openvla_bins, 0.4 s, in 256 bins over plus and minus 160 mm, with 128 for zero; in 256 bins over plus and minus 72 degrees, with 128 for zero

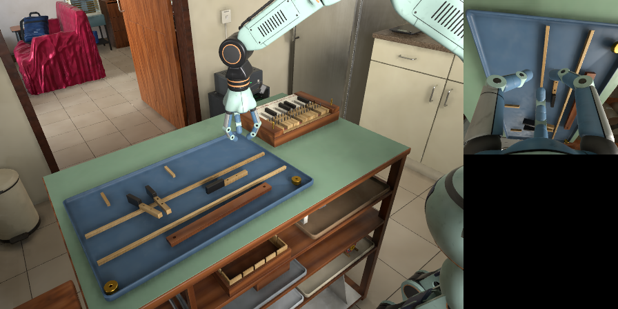R 27 -61 971, 6 81 58, 19 56 -80, 31, tips 0 -24 147, 21 12 147, -20 12 146. Base. Camera 1415, -5 -84 -55

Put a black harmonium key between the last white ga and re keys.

83 178 72 124 101 110 57 128 128 128 128 128 128 128 128 128 128 128 128
